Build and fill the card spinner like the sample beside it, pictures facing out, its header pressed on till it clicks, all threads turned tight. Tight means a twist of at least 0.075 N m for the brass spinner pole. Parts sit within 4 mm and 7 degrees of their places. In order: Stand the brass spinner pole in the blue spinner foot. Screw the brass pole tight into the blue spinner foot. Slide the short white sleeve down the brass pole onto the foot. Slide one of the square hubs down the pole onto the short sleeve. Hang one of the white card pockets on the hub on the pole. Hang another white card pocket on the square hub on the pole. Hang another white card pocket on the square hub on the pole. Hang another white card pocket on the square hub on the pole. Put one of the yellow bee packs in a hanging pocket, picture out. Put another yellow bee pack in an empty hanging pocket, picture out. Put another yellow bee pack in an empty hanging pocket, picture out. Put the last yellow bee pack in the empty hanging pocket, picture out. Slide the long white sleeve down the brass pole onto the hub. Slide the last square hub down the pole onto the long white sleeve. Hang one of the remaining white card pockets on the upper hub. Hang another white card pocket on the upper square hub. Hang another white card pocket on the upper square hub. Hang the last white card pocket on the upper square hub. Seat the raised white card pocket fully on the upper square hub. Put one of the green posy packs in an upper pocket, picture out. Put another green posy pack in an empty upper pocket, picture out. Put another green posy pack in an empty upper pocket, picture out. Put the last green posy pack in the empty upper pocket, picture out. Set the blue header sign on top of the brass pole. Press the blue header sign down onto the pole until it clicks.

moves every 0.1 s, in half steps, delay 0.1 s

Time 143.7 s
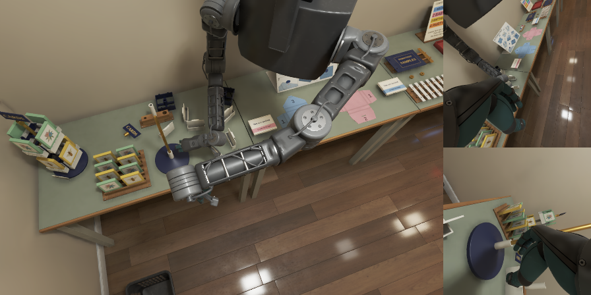C562 R452794416462580547409478464048t515515625i524578625m506578625r490540566e493717485 L486698317490596474466472410023t515472625i524434626m506434625r490460566e558644346

R487492620459558509500
R480496626461558510500e518466574
R472498628462560512500e506464569
R464500628464562514500e505464563
R459502625466562513500
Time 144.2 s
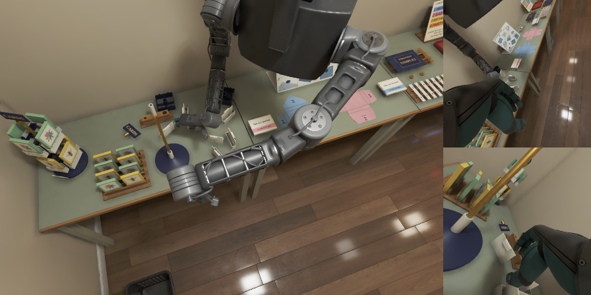C562 R448793446476592530407469522048t515515625i524578625m506578625r490540566e499709504 L486698317490596474466472410023t515472625i524434626m506434625r490460566e558643346

R454504622468562513500
R452506621468562513500e513474534
R452508613469564515500e495478528
R450510605471564516500e498486517
R450514592472562518500e509498502
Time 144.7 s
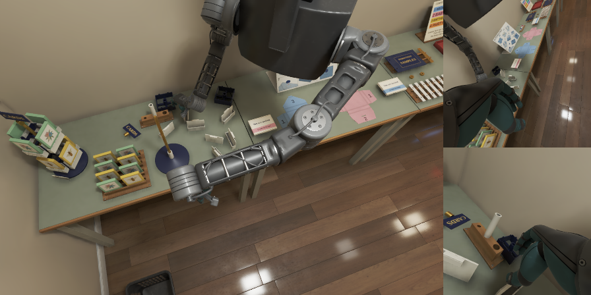C562 R437794477478597514439475575048t515515625i524578625m506578625r490540566e502701515 L486698317490596474466472410023t515472625i524434626m506434625r490460566e558643346

R455518587472562520500e494500500
R454520577475562521500e484506494
R452522569477560523500e487516481
R458530553481552522500e492524469
R465534545486540518500
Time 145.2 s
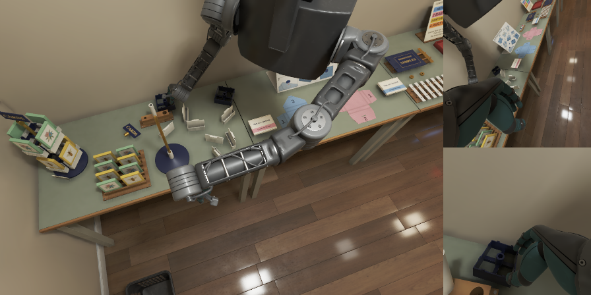C562 R424799498466594505491491599048t515515625i524578625m506578625r490540566e500702514 L486698317490596474466472410023t515472625i524434626m506434625r490460566e558644346

R470530529491526513500
R481524515
R491516505498504501500
R494508502
hold
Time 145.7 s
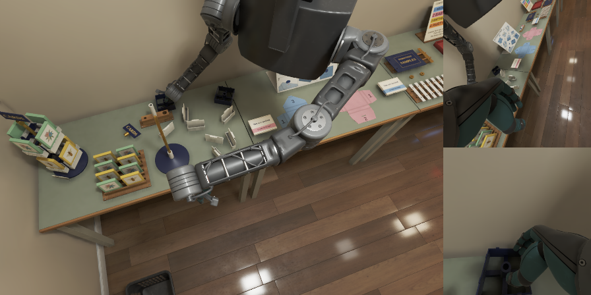C562 R417805504459591506513499599048t515515625i524578625m506578625r490540566e497706508 L486698317490596474466472410023t515472625i524434626m506434625r490460566e558643346

hold
hold
R494514500t500505500i500495500m500495500
R486530502501502502500
R480540501t500505500m500495500
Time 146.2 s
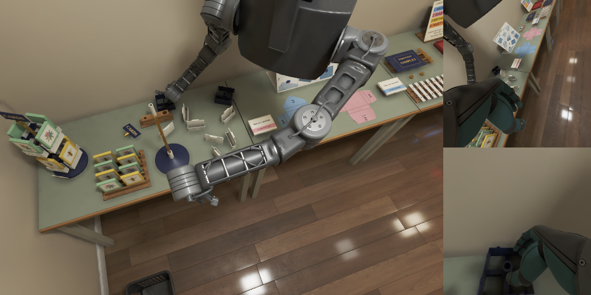C562 R416808504459591506513499599043t515518625i524576625m506575625r490540566e496707507 L486698317490596474466472410023t515472625i524434626m506434625r490460566e558643346

R478544502t500505500i500496500m500495500e478524456
R482538501t500505500i500496500m500495500e481520460
R489528499t500505500i500496500m500495500e484512473
R495512504t500505500i500496500m500495500e489504489
Rt500505500i500496500m500495500
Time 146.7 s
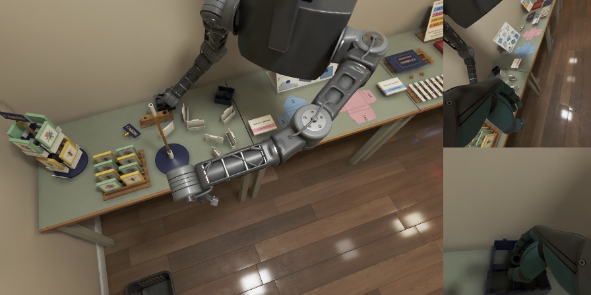C562 R412816505458591506514499599029t515525625i524569625m506568625r490540566e491711498 L486698317490596474466472410023t515472625i524434626m506434625r490460566e558643346

R500500500t500505500i500496500m500495500
Rt500505500i500496500m500495500
Rt499500500i500496501m500500499
Ri500496500m500501499
Ri500495500
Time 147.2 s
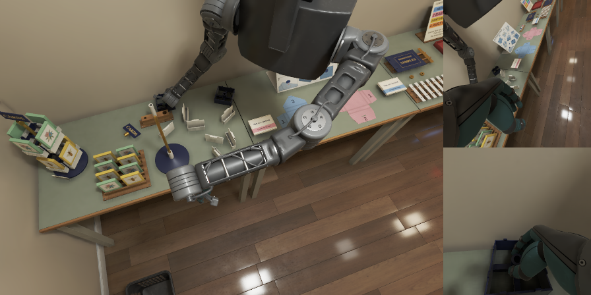C562 R412817505458591506514499599021t515528625i524563626m506565625r490540566e490712498 L486698317490596474466472410023t515472625i524434626m506434625r490460566e558643346

Ri500494500
Ri500495500
Rt500506499i499498499m500499500
Rt501511497i499497498m500497499r500500499
Rt501513497m500496499r500500497
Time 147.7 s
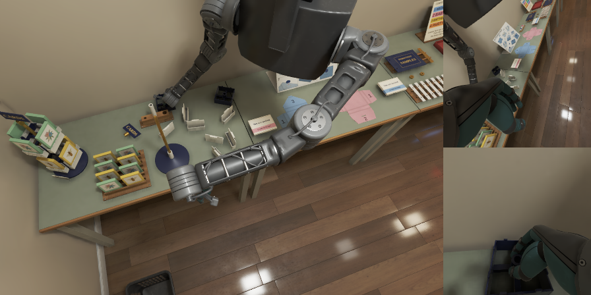C562 R412817505458591506514499599019t515528625i524559626m506565625r490540566e490712498 L486698317490596474466472410023t515472625i524434626m506434625r490460566e558643346

Ri499495498
Rt501512497i499493498m499494498r500500497
Rt502514496i498492498m499493498r500500497
R500496500
R500476500r500500497
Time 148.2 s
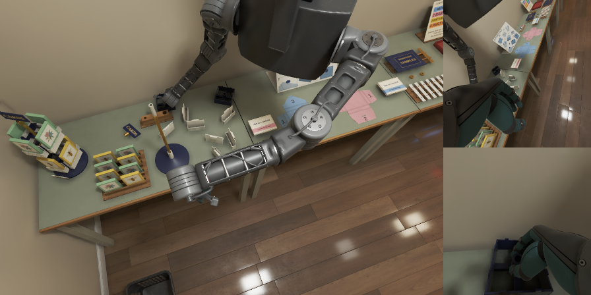C562 R412817505458591506514499599016t515530624i524559625m506564625r490541561e490712498 L486698317490596474466472410023t515472625i524434626m506434625r490460566e558643346

R500450500
R499416496i499493497r500501497
R497390490t501515495m500494497e539472552
R493372481498498499500t501517495i499492497m500493497r500501498e535470553
R487368475496496499500t502518494i498491497m500492496r500501499e527470545
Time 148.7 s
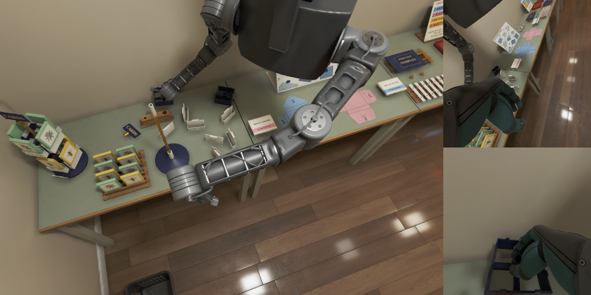C562 R411798503458591506514499599016t515531624i524559625m506564625r490541557e497708506 L486698317490596474466472410023t515472625i524434626m506434625r490460566e558643346

R484370463496494501500t502519494m500491497r500501499e516474535
R480374456496492501500r500501499e504478530
R477378446496486501500e494482524
R474382441494482500500e485486521
R470388434494478500500e473488516
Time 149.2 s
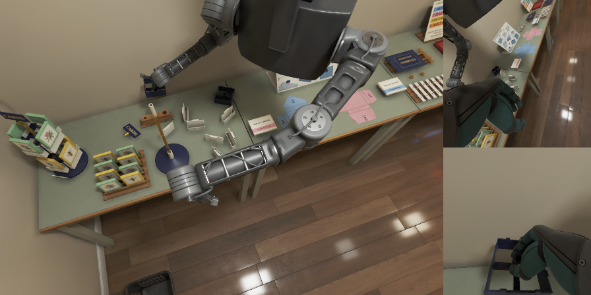C562 R407765493458591499506503600015t515531624i523559625m506564625r490543556e500702515 L486698317490596474466472410023t515472625i524434626m506434625r490460566e558644346

R464392429492474500500e462490512
R460398422492468500500e453488511
R459404416491462498500e443490505
R456410413491460498500e435492499
R455414411491458498500e430492494
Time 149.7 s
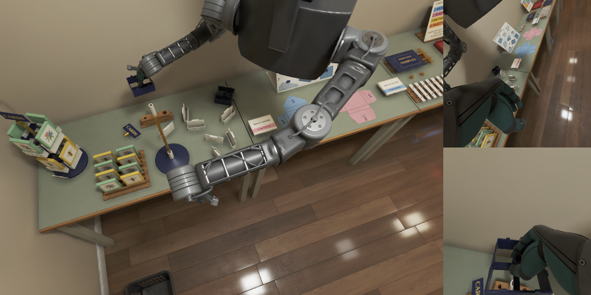C562 R398739472461591482479510597015t515531624i523559625m506564625r490543556e490699518 L486698317490596474466472410023t515472625i524434626m506434625r490460566e558643346

R452418407491456498500e422490488
R451422403493454496500e416488481
R448426400493452496500t501518494m500491496e413484476
R449430398493446496500e412480474
R453434397493438496500e415474476
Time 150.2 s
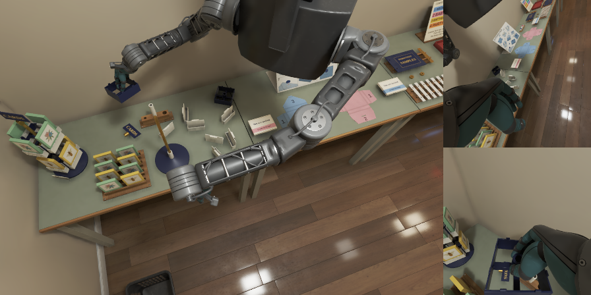C562 R386719447475590463443518581015t515531624i523559625m506564625r490543556e470696514 L486698317490596474466472410023t515472625i524434626m506434625r490460566e558643346

R458436398495432495500e419468476
R467442408497430497500e430464480
R479452416498428499500e444464484
R495462429498426501500e461470492
R508470440499426502500e472474495
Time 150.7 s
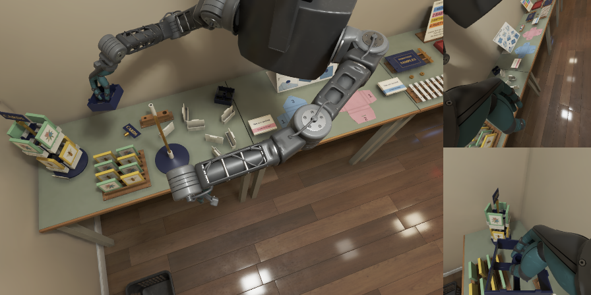C562 R379704423504589454408522534015t515531624i523559625m506564625r490543556e451688508 L486698317490596474466472410023t515472625i524434626m506434625r490460566e558643346

R522478452499428502500e484482502
R535482461499428504500e491488505
R546488471498426507500e500494508
R556492477496426507500
R566498482496428507500
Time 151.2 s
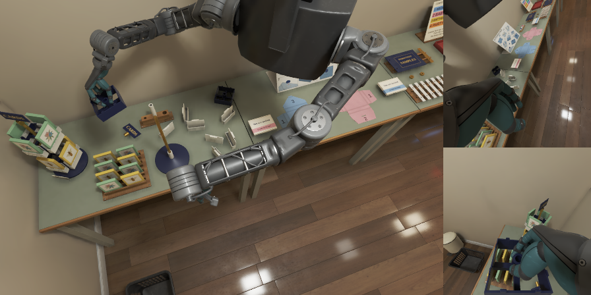C562 R388699412527589464406517471015t515531624i523559625m506564625r490543556e446683508 L486698317490596474466472410023t515472625i524434626m506434625r490460566e558644346

R572500484494428508500
R578506489494426508500
R585510492492426508500
R596518495489430507500
R605524496489436505500
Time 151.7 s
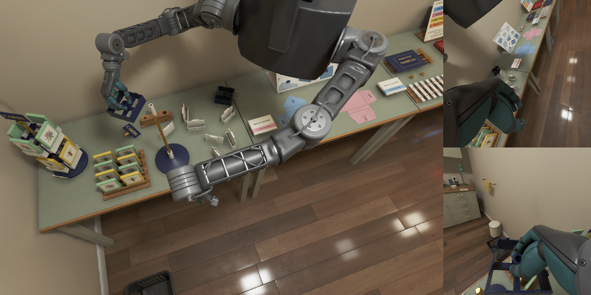C562 R408700410538590481441508420015t515531624i523559625m506564625r490543556e450684510 L486698317490596474466472410023t515472625i524434626m506434625r490460566e558644346

R595532499489454505500
R577534500490472503500e540516518
R548532501494486502500e531510514
R523524500
R506514500
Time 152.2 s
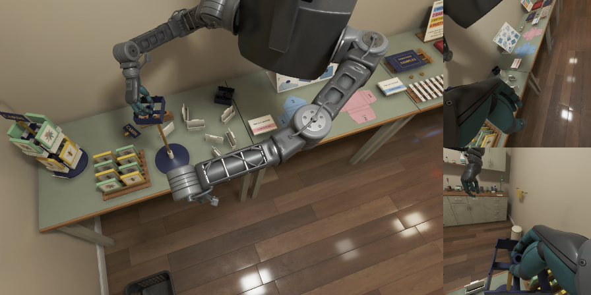C562 R427708410540591486468500405015t515531624i523559625m506564625r490543556e459689514 L486698317490596474466472410023t515472625i524434626m506434625r490460566e558644346

R502508499t500518494m500490496
hold
hold
hold
hold
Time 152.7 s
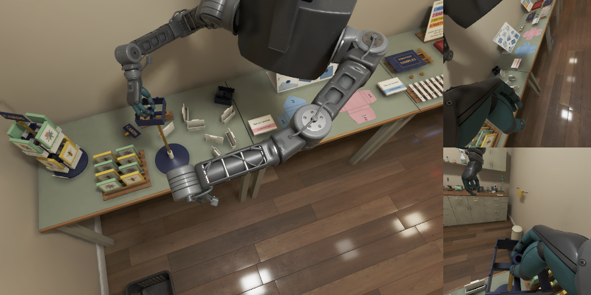C562 R428710410540591486468500405015t514531624i523558625m506564625r490543556e460690514 L486698317490596474466472410023t515472625i524434626m506434625r490460566e558644346

R502502499499500502500
R506504498500500506500
R510508499500500508500
R510508499500500508500
R508510498500500506500
R504510499499500504500
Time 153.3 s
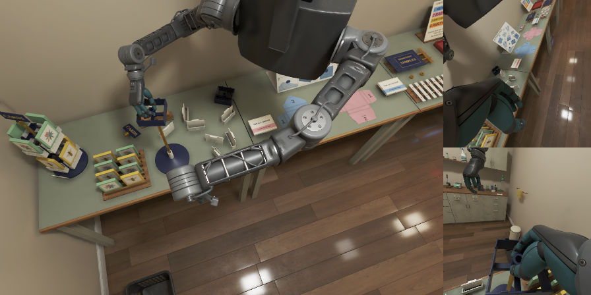C562 R429711410536592486468498405015t514531624i523558625m506564625r490543556e462690515 L486698317490596474466472410023t515472625i524434626m506434625r490460566e558644346

R502510499
R500510500
R500512500
R500512500
R500510500
